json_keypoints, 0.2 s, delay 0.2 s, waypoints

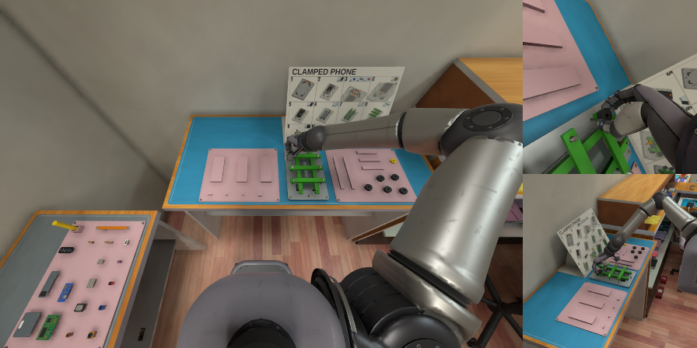R 541 -119 58, -1 0 -100, 94 34 -1, 17, tips 12 25 104, 20 53 105, 6 56 105, -9 36 47. Base. Head 0 59. Camera 120 -3 602, 51 0 -86, 0 -100 0
{"arm": {"points": [542.4, -118.8, 177.6, 523.2, -125.2, 57.8, 558.2, -112.5, 57.3], "thumb": [11.9, 25.0, 104.0], "index": [20.2, 53.4, 104.8], "middle": [5.8, 56.3, 104.7], "ring": [-8.8, 36.4, 46.9]}, "base": [0.0, 0.0, 0.000], "head": [0.002, 1.029]}

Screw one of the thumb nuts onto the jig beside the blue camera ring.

{"arm": {"points": [542.4, -121.0, 178.8, 531.9, -115.7, 58.9, 552.5, -125.5, 58.8], "thumb": [14.8, 39.1, 99.0], "index": [18.8, 47.0, 102.9], "middle": [5.3, 48.3, 101.9], "ring": [-9.1, 36.6, 47.0]}, "base": [0.5, -0.7, -0.001], "head": [-0.009, 1.027]}
